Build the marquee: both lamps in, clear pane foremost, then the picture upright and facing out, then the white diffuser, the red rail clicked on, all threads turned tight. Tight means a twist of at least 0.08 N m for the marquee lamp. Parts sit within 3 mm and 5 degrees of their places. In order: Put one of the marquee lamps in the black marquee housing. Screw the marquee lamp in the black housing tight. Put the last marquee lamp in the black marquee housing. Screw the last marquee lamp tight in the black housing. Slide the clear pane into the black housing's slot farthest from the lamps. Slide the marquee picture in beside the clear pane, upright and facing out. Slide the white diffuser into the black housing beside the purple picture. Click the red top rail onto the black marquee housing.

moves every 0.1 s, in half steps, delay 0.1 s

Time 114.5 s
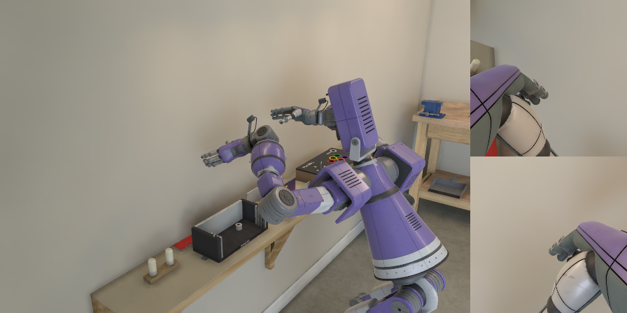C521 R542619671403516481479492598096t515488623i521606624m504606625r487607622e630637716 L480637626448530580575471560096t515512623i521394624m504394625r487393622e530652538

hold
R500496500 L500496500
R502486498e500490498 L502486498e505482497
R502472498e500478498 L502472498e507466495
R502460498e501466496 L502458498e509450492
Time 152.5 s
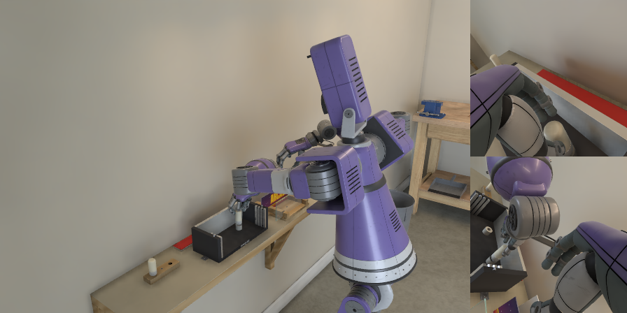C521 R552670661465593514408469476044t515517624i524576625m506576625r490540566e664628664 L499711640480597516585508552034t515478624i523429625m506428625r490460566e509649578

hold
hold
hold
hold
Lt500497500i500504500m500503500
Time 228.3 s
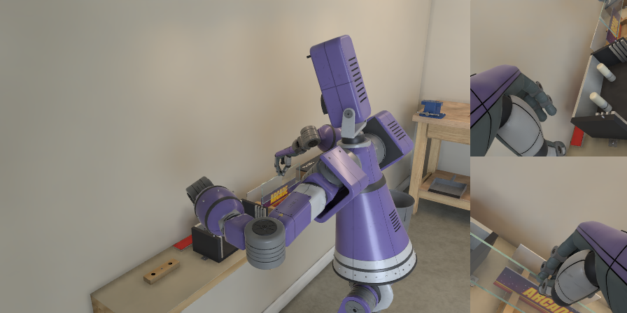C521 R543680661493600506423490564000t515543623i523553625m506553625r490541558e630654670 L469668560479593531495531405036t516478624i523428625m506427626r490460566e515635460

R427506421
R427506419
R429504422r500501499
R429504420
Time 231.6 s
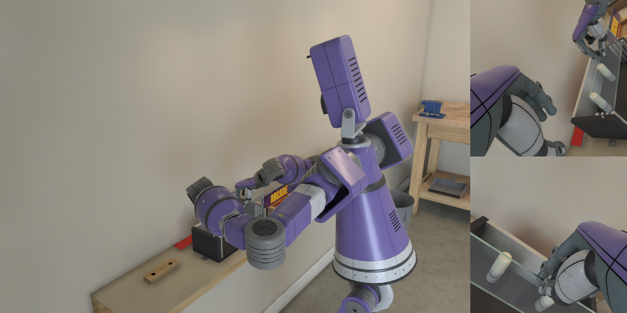C521 R503694616487599508423484561000t516542623i524553625m506553625r490543555e582670649 L469668560479593531495531405036t516478624i523428625m506427626r490460566e515635460

R500552500502500500500t502524489i497486494m499487493e511512496
R502550500t502519492i499488495m499489494e511516494
R502544500t502517493i500489496m499490495e511516494
R500536500t501516494i499490496m498491495
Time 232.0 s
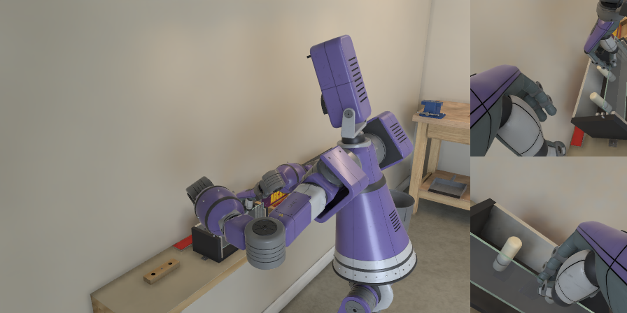C521 R503706616487599509423484561000t516541624i523554625m507553625r490544555e584673648 L469668560480593531495531405036t516478624i523428625m506427626r490460566e515635460

R500524500t500515494i498491496
Rt500514495m499492496
Ri498492497
R500500498t500513495m499493496
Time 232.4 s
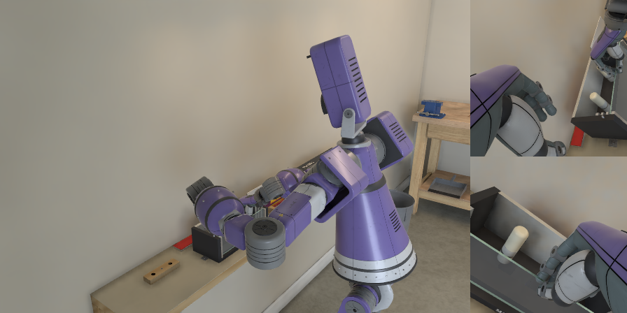C521 R503710616487599509423484561000t515540624i524553625m506553625r490544555e585674648 L469668560479593531495531405036t516478624i523428625m506427626r490460566e515635460

Ri498493497
Rt500510497i498494498m500495498
Rt500503499i499498499m500498499
Rt500499500i501500500m499500500
Rt500499500i500501500m499501500
Rt500498500i500502500m500502500
Rt500498500i500502500m500502500
Rt500495500i500505500m500505500r500499502
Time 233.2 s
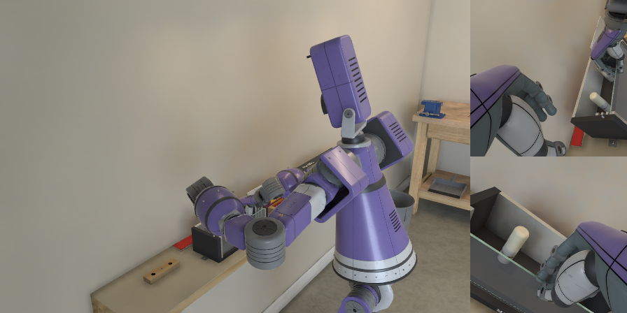C521 R503710616487599509423484561003t515538624i524556626m506556626r490544555e585674647 L469668560479593531495531405036t516478624i523428625m506427626r490460566e515635460

Rr500498506
Rr500497506
Rt500498500r500498507
Rr500499505
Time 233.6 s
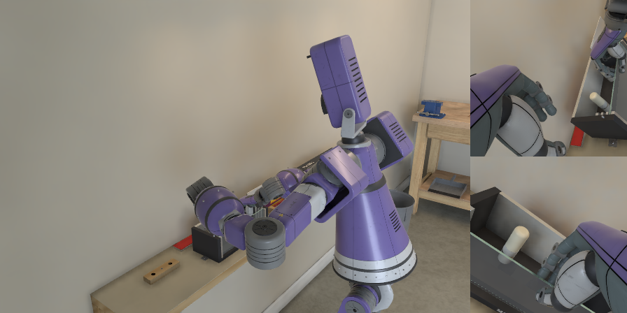C521 R503710616487599509423484561012t515534624i524560626m506560626r490541561e585674647 L469668560479593531495531405036t516478624i523428625m506427626r490460566e515635460

hold
Rr500500502
hold
hold
R500472502
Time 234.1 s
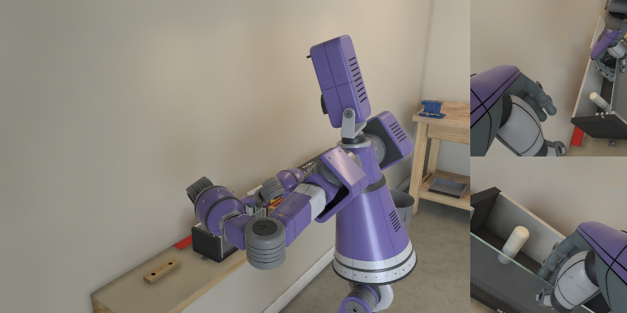C521 R503710616487599509423484561013t515533624i524561626m506560626r490540566e585674647 L469668560479593531495531405036t516478624i523428625m506427626r490460566e515635460

R503440504500502500500
R509420515502502502500e488468521
R518414531505500503500e500462533
R534432558507500507500e536470548
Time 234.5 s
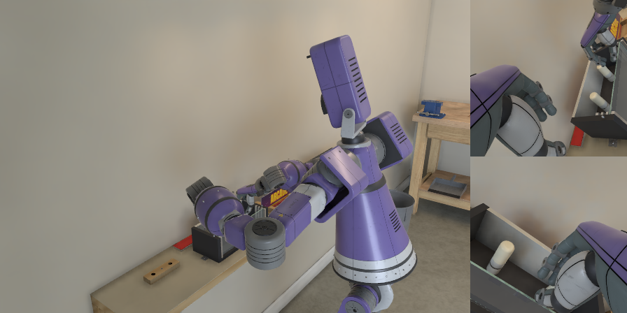C521 R505694620485598511423482562013t515533624i524561626m506560626r490540566e584668652 L469668560480593531495531405036t516478624i523428625m506427626r490460566e515635460

R549454584510502510500e571476559
R558476597511502512500e596478560
R559484602511502512500e611476555
R559490600508502509500e613472545
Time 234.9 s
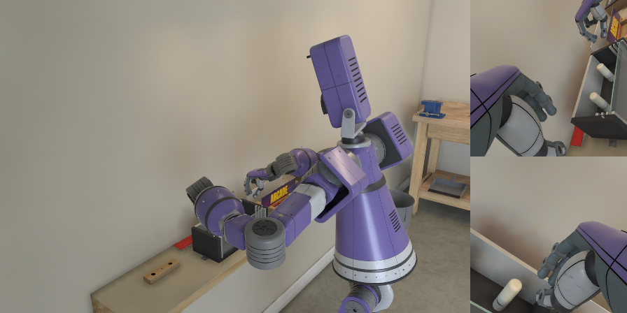C521 R516687640477596518426471561013t515533624i524561626m506560626r490540566e603663664 L469667560479593532494531405036t516478624i523428625m506427626r490460566e515635460

R559494602505502505500e616464538
R558498605e612456531
R558502605497500496500
R555506601492500491500
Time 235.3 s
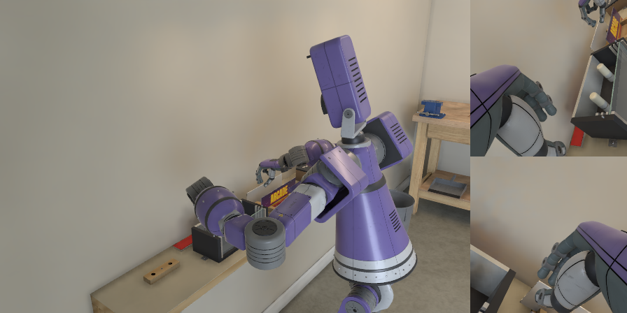C521 R529687662476595520427469561013t515533624i524561626m506560626r490540566e627654671 L469668560480593531495531405036t516478624i523428625m506427626r490460566e515635460

R554508606489500488500
R551512604489500484500
R551516602487500484500
R547534593487500486500
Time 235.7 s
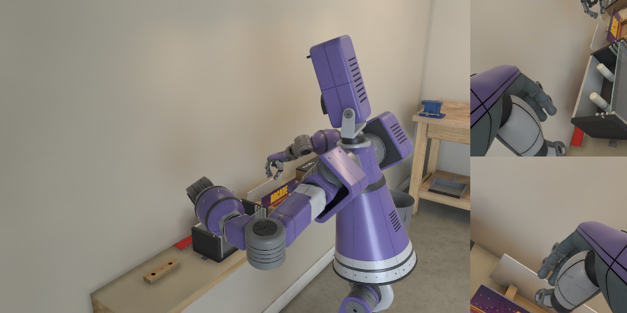C521 R541689685486598511424483563013t515533624i524561626m506560626r490540566e642644671 L469668560479593532495531405036t516478624i523428625m506427626r490460566e515635460

R539552574489500488500
R523558542494500491500
R509552516e498506498
R500530502
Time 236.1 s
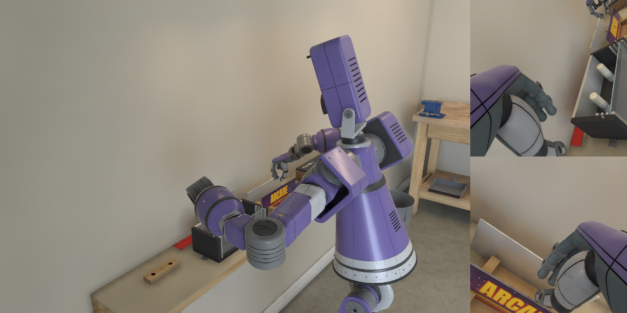C521 R547701695493600506423491563013t515533624i524561626m506560626r490540566e644644671 L469668560479593531495531405036t516478624i523428625m506427626r490460566e515635460

R498508500
hold
hold
R502514498500502500500t500498500i500502500m500503500
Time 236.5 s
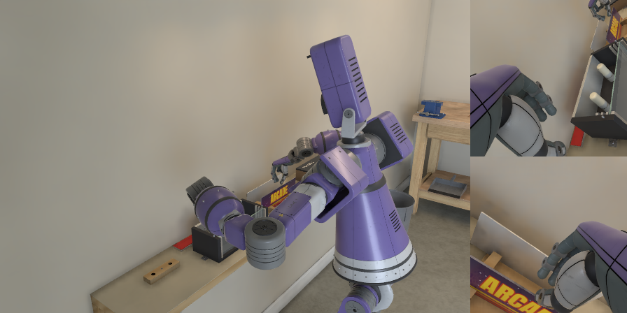C521 R546702695493600506423491563013t515533624i524561626m506560626r490540566e644644671 L469668560479593531495531405036t516478624i523428625m506427626r490460566e515635460

R502528498t500494500i500506500m500506500
R502530500t500495500
R500526500
R500522500
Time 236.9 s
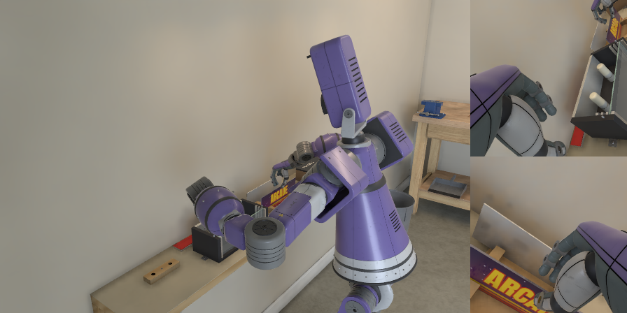C521 R547708695493600506424490564023t515528624i524566626m506566626r490540566e643647670 L469668560479593531495531405036t516478624i523428625m506427626r490460566e515635460

R500520500
R500512500
hold
hold
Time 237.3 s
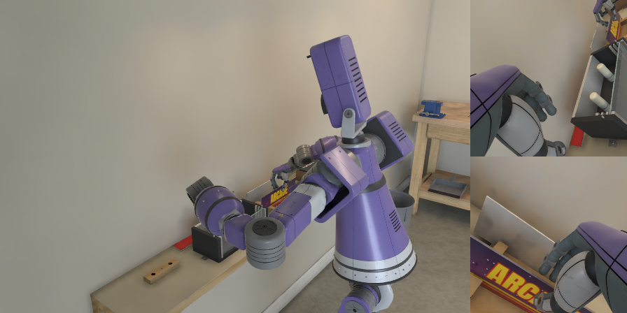C521 R547710695493600506424491564024t515528624i524567626m506566626r490540566e643648670 L469668560479593531495531405036t516478624i523428625m506427626r490460566e515635460

hold
Rt500506500i500494500m500494500
hold
Ri500494500m500494500
Rt500504500i500494500m500494500
Rt500504500i500494500m500494500
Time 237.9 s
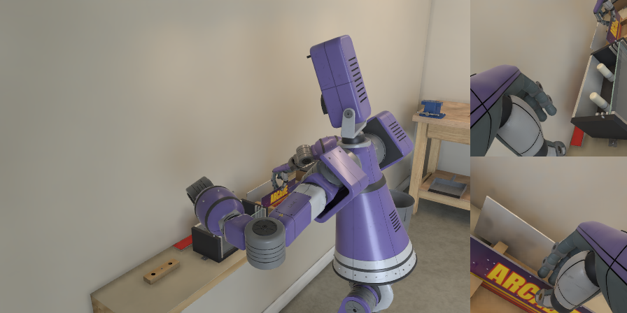C521 R547710695493600506424491564012t515533624i524560626m506560626r490540566e643648670 L469668560479593531495531405036t516478624i523428625m506427626r490460566e515635460

Rt500504500i500493500m500494500
Rt500504500i499493499m500494499
Rt500504500
R500488500t500501499i499498499m500499499
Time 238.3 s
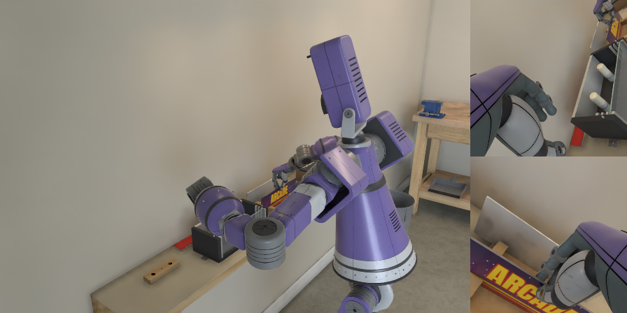C521 R547710695493600506424491564001t515537625i524553626m506553626r490540566e643648670 L469668560479593531495531405036t516478624i523428625m506427626r490460566e515635460

R500468500t502523490i497489495m499490494r500500499
R500440500t506542475i495480489m498481487r500500497
R500416500t509551462i493473484m498474482
R497402495r500500497
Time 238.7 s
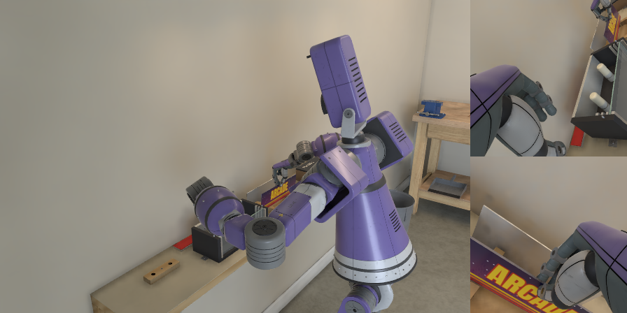C521 R547701695493600506424490564000t515540623i523551625m506552624r490540564e644644671 L469668560479593531495531405036t516478624i523428625m506427626r490460566e515635460

R491400485i493473484r500500497
R479412467t509548463
R461442438r500500497e462494512
R449474420
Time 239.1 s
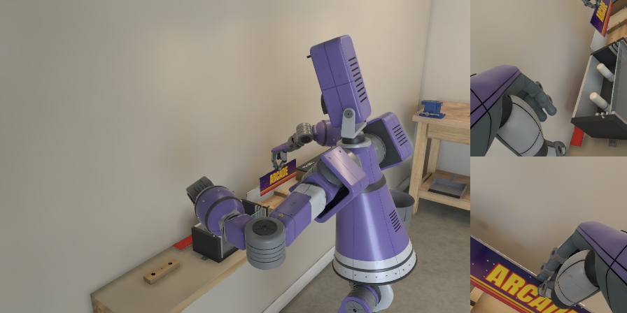C521 R544682690492600506424490564000t515541623i524552625m506552625r490540561e640640673 L469668560479593531495531405036t516478624i523428625m506427626r490460566e515635460

R444492411i492472483r500501497
R445504409
R443506407
R444506411t508547464r500501498e411524495
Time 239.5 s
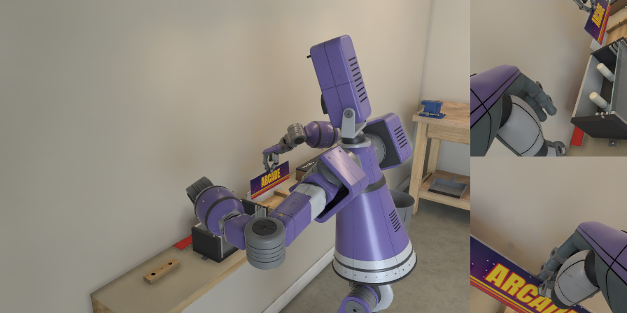C521 R532680670493600506424490564000t516541623i524552625m506552625r490541557e624646674 L469668560479593531495531405036t516478624i523428625m506427626r490460566e515635460

R443506407e406522490
R445504409e405522482
R445504409e405520474
R443504409e402518467
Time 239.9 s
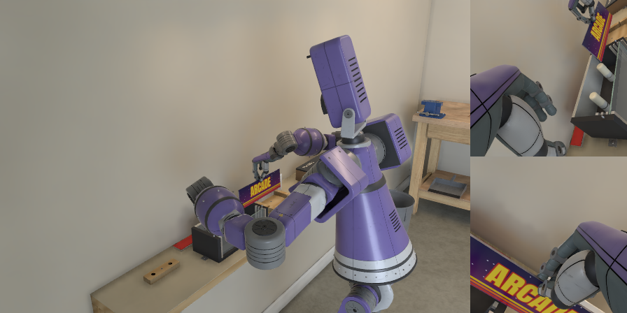C521 R519681650493600506424491564000t515541623i524552625m506552625r490542556e603651670 L469668560479593531495531405036t516478624i523428625m506427626r490460566e515635460

R443504409e405514462
R445506409e407514453
R445504409e410510447
R451504420e425506450
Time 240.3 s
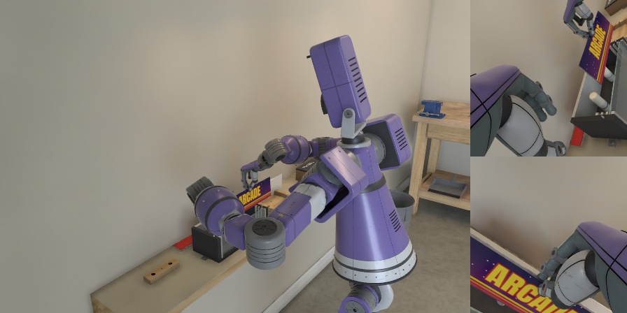C521 R507682630493600506424491564000t515541623i524552625m506552625r490542556e582653660 L469667560479593531495531405036t516478624i523428625m506427626r490460566e515635460

R461502436e442504456
R476500462e466500472
R491502484
hold
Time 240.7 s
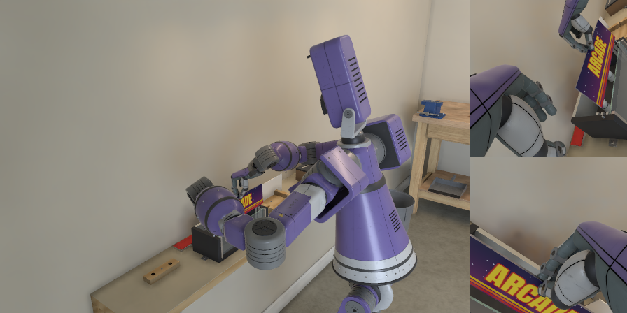C521 R500683618493600506424491564000t515541623i524552625m506552625r490542556e574654653 L469668560479593531495531405036t516478624i523428625m506427626r490460566e515635460

hold
hold
R500504500502498502500
R500510500505498505500
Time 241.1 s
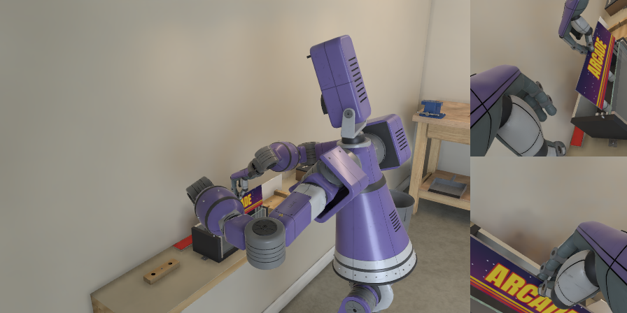C521 R500683618493600506424490564000t515541623i524552625m506552625r490542556e574654653 L469668560479593531495531405036t516478624i523428625m506427626r490460566e515635460

R500512500507498505500
R500510500507498505500
R500512498
R500514500
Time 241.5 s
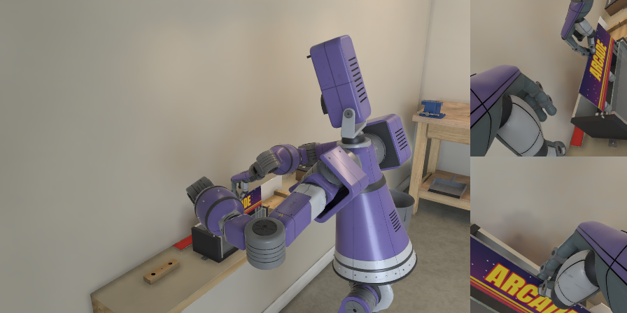C521 R500686619489599511423485562000t515541623i524552625m506552625r490542556e575655653 L469668560479593531495531405036t516478624i523428625m506427626r490460566e515635460

R498510498
R497504496
R499504496
R502510500498500502500
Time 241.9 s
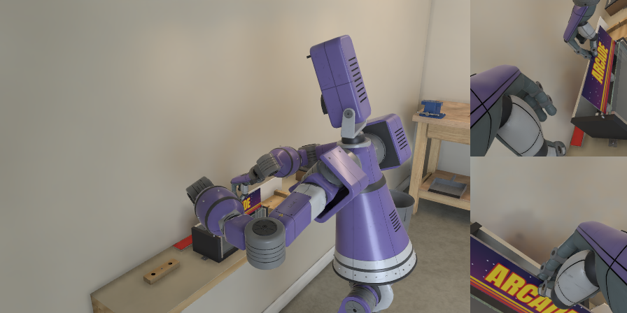C521 R499688618489599511423485562000t515541623i524552625m506552625r490542556e575656653 L469668560479593531495531405036t516478624i523428625m506427626r490460566e515635460

R503516504
R503520504498500502500
hold
R500504500
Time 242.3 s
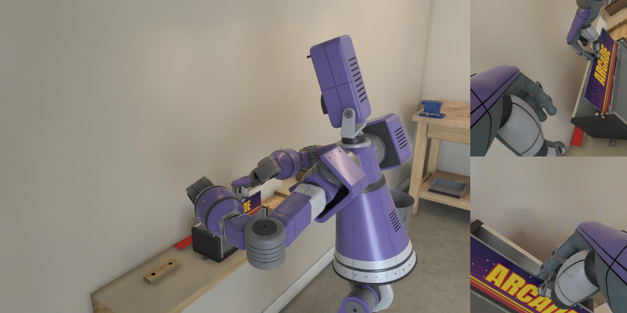C521 R500691618487599510423484562000t515541623i524552625m506552625r490542556e577659653 L469668560479593531495531405036t516478624i523428625m506427626r490460566e515635460

hold
hold
R500518500t507543471i493475486m498477484r500501500
R500536500t505537478i494479489m498480487r500501499
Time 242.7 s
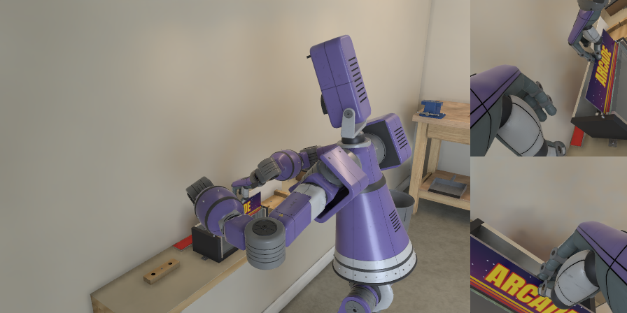C521 R500693618487599510423484562000t515541623i524552625m506552625r490542556e577659653 L469668560479593531495531405036t516478624i523428625m506427626r490460566e515635460

R500546500t503530484i495482491m499484490e508516498
R500546500t502523490i496486494m499487493e507514496
R502542500t501519492i497489495m499490494
R500534500t501517494i498490496m500491496
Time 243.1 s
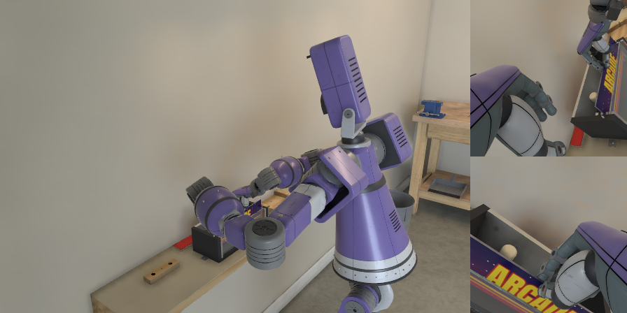C521 R500702618487599510423484562000t514539624i523552625m504552625r490543555e579663652 L469667560479593531495531405036t516478624i523428625m506427626r490460566e515635460

R500530500t502516494m501492496r500500501
R500520500t501515494i498491496m501493496
R500510500t501514495i498492497
hold
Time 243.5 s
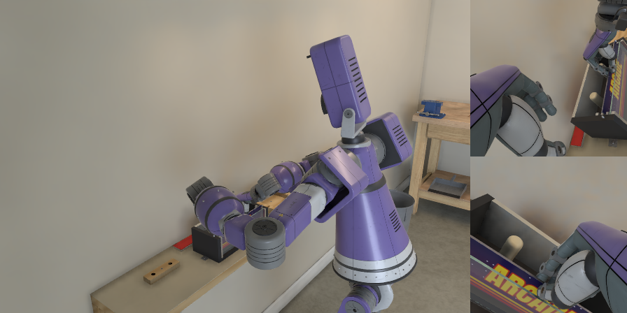C521 R500707618487599510423484562000t515539624i524552625m506552625r490543556e580665651 L469668560479593531495531405036t516478624i523428625m506427626r490460566e515635460

Rt500513495
Ri497493497m499493497
Rt500509497i498494498m500495498
Rt500503499i500498499m500498499
Rt500499500i501500500m500500499
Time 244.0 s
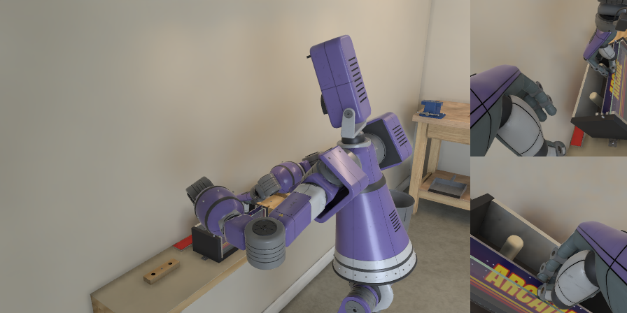C521 R500707619487599510423484562000t515539624i524552626m507552626r490543556e580665651 L469668560479593531495531405036t516478624i523428625m506427626r490460566e515635460

Rt500498500i500501500m500501500
Rt500498500i500502500m500502500
Rt500497500i500502499
Rt500493500i500507499m500507499r500499502
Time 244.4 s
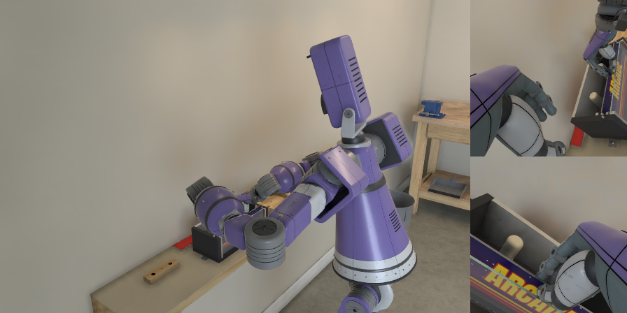C521 R500707619487599510423484562001t516539623i525555626m506555626r490543556e580665651 L469668560479593531495531405036t516478624i523428625m506427626r490460566e515635460

Rt500491501i499507500m500506500r500499505
Rt499489502i499505500r500497506
Rt499489502r500498506
R502502498t499488502r500499505
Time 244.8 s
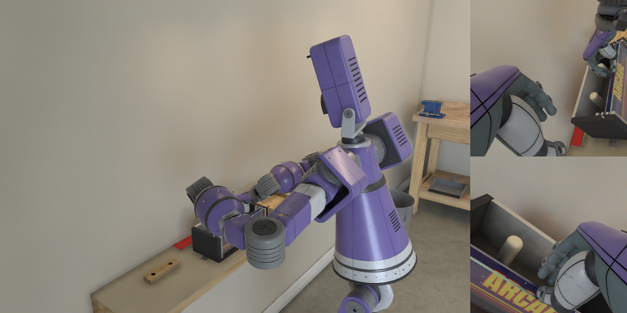C521 R499707619487599510423484562010t516536623i524561625m506560625r490540562e580665651 L469668560479593531495531405036t516478624i523428625m506427626r490460566e515635460

Rt499487502
Rt499487503r500500502
Rt499486503
Rt499486503r500500501
R504500497t499485503
R505474497t499484503
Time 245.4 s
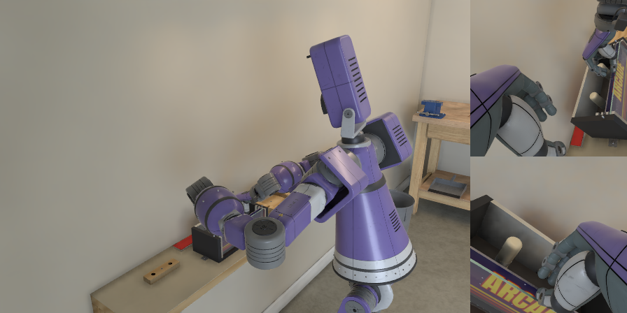C521 R499707619487599510424484562012t515534623i524561625m506560625r490540566e580665651 L469668560480593531495531405036t516478624i523428625m506427626r490460566e515635460

R507446503500500500500e492474512
R511424526503500504500t500498501e504462528
R518422551505500507500t501510499e524460540
R531442582508502509500t501512499e553468553
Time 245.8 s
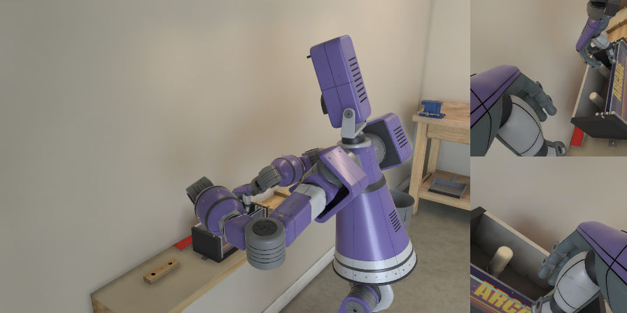C521 R501694622485598511424482562024t515522626i524561625m506561625r490540566e582658657 L469668559479593532495531405036t516478624i523428625m506427626r490460566e515635460

R538466600510502510500e578474556
R542484608511500512500t500504499e594480553
R541486612511500512500e601478547
R541494612507500507500e599476537
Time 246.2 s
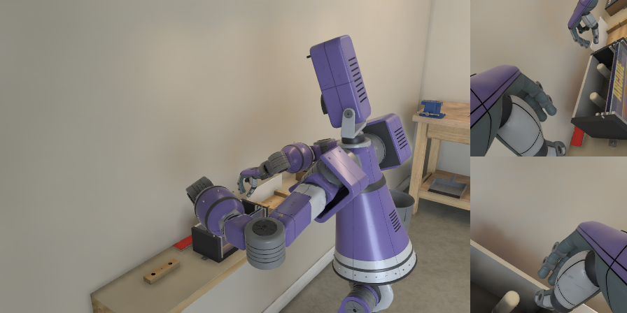C521 R509687644477596518426471561014t515532625i524561625m506561625r490540566e601653668 L469668560479593532494531405036t516478624i523428625m506427626r490460566e515635460

R540494610503500504500e593472528
R541498614500502500500e590470521
R539504613497502496500e576470515
R540506617492500491500
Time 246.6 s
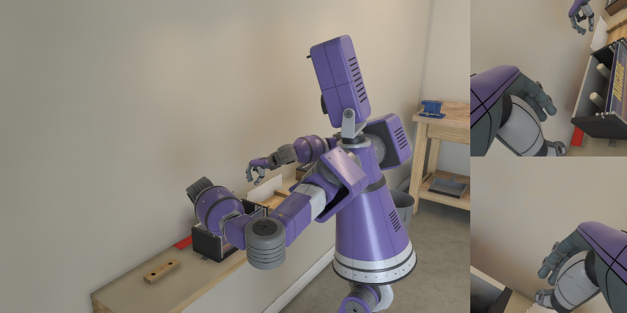C521 R518686669476595520427468561013t515532624i524561625m506561625r490540566e620647673 L469667560479593532494531405036t516478624i523428625m506427626r490460566e515635460

R537512615489500488500
R535510613489500486500
R535516613487500484500
R532532598487500486500
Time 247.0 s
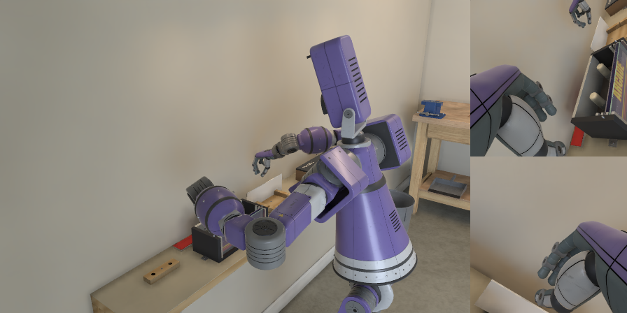C521 R526689694485598512424481562013t515532624i524561625m506561625r490540566e628641675 L469667560479593532495531405036t516478624i523428625m506427626r490460566e515635460

R526552578489500488500
R515558546e490506500
R505550517
R501530504
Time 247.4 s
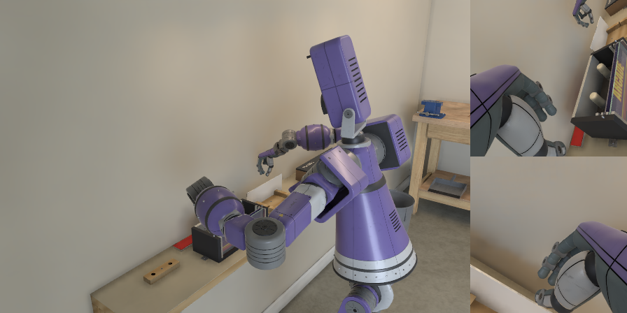C521 R531699708492600506423490563013t515532624i524561625m506561625r490540566e627642674 L469668560479593531495531405036t516478624i523428625m506427626r490460566e515635460

R500512500
hold
R500500498500500498500
R500500498
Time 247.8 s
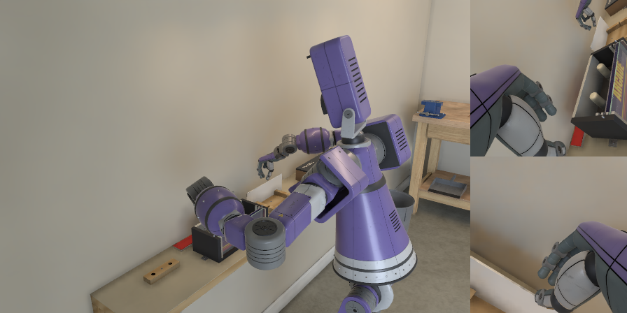C521 R531702708492599506423490563013t515532624i524561625m506561625r490540566e626643674 L469668560479593531495531405036t516478624i523428625m506427626r490460566e515635460

hold
R500502500t500497500i500503500m500504500
R502514500t500495500i500505500m500506500
R502526500500502500500
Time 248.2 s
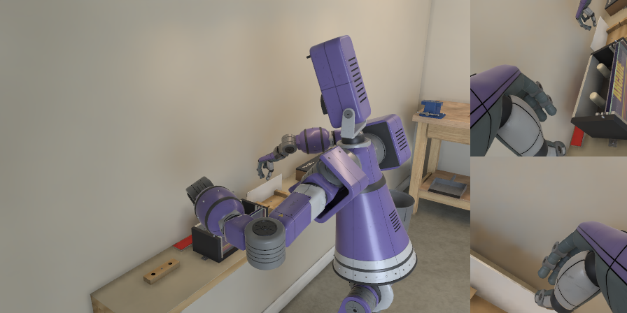C521 R531703708493600506423491563019t515530624i524563625m506564625r490540566e626643674 L469668560479593531495531405036t516478624i523428625m506427626r490460566e515635460

R502528500
R500524500
R500524500
R500520500
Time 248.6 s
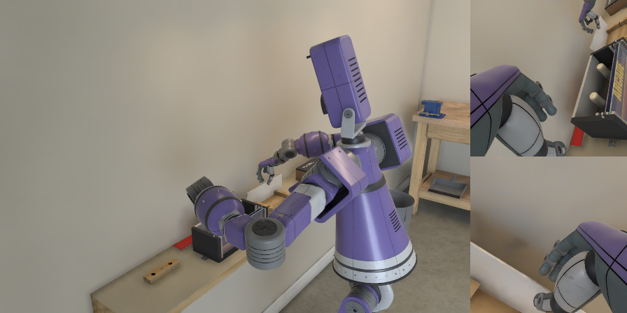C521 R531709708493600506424491564024t515528624i524566625m506566625r490540566e625646674 L469668560479593531495531405036t516478624i523428625m506427626r490460566e515635460

R502512500
R500504500
hold
hold
Rt500503500i500498500m500497500
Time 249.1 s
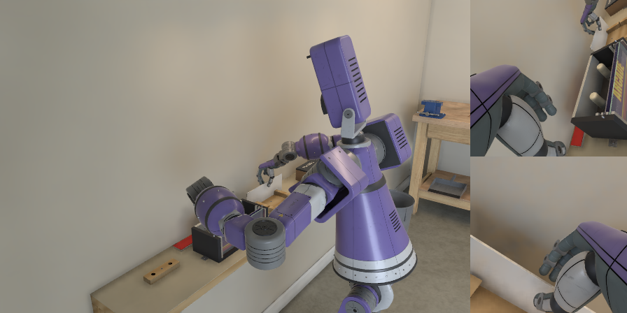C521 R531710708493600506424491564024t515528624i524566625m506566625r490540566e625647673 L469668560479593531495531405036t516478624i523428625m506427626r490460566e515635460

Rt500505500i500496500m500495500
Rt500505500m500495500
Rt500505500i500496500m500494500
Rt500504500i500496500m500494500
Rt500504500i500496500m500494500
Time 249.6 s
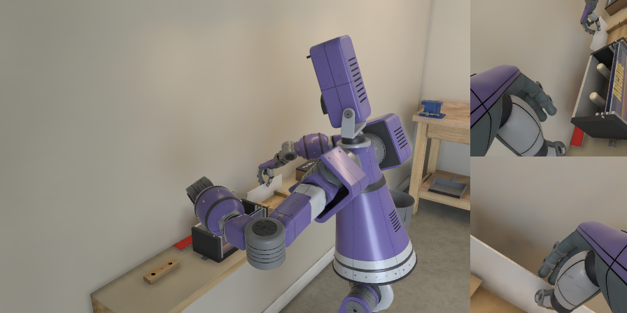C521 R531710708493600506424491564012t515534624i524561625m506560626r490540566e625647673 L469668560479593531495531405036t516478624i523428625m506427626r490460566e515635460

Rt500504500i500496500m500494500
Rt500504500i500496500m500494500
Rt500504500i500495500
Rt499500500i500495500m500499499
